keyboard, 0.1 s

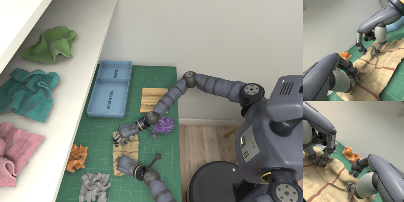R -165 1030 540, -49 84 -25, -78 -55 -30, 20, tips 15 31 124, 23 66 125, 6 66 125, -10 41 60, -22 40 54. L -140 1038 438, -37 88 30, 76 47 -45, 0, tips 16 -42 124, 24 -53 125, 6 -52 125, -10 -42 59, -22 -40 54. Base. Camera 1840, 0 78 63, 100 0 0

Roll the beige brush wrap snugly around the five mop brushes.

R> d1 z7 thumb 0 -1 0 ring 0 0 2
